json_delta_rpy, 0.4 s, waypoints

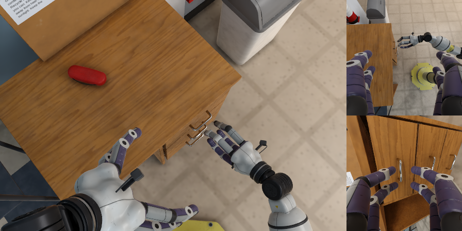R 668 -69 102, 69 59 -41, -31 -28 -91, 47, tips 29 -38 234, 29 34 234, -29 34 234, -29 -34 234. L 446 165 625, 34 -48 -81, -81 -58 1, 202, tips 29 117 235, 29 -117 234, -29 -117 234, -29 117 234. Camera 386 123 1396, 27 -1 -96, -2 -100 0

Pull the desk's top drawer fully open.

{"right": {"position": {"x": 1.6, "y": 2.8, "z": -4.5}, "rotation": {"roll": 0.0, "pitch": 0.8, "yaw": -1.1}, "grip": 0.25, "thumb": {"thumb_x": 0.0, "thumb_y": 0.0, "thumb_z": 1.0}, "index": {"index_x": 0.0, "index_y": 4.0, "index_z": 1.0}, "middle": {"middle_x": 0.0, "middle_y": 4.0, "middle_z": 1.0}, "ring": {"ring_x": 0.0, "ring_y": -4.0, "ring_z": 1.0}}, "left": {"position": {"x": -0.1, "y": 0.1, "z": -0.1}, "rotation": {"roll": -0.1, "pitch": 0.0, "yaw": 0.0}}}
